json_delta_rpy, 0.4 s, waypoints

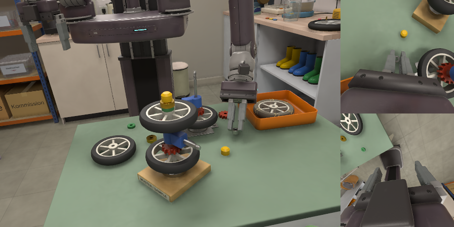R 349 -155 261, 0 0 -100, 0 -100 0, 94. L 436 372 33, 64 -14 -76, -23 -97 -1, 16. Camera 1057 308 394, -88 -16 -45, -13 99 -9

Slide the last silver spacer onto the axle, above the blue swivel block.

{"right": {"position": {"x": -0.2, "y": -0.5, "z": 0.0}, "rotation": {"roll": 0.1, "pitch": -0.1, "yaw": 0.0}}, "left": {"position": {"x": -21.8, "y": -53.6, "z": 145.1}, "rotation": {"roll": -0.1, "pitch": 0.1, "yaw": 0.0}, "grip": 0.11}}
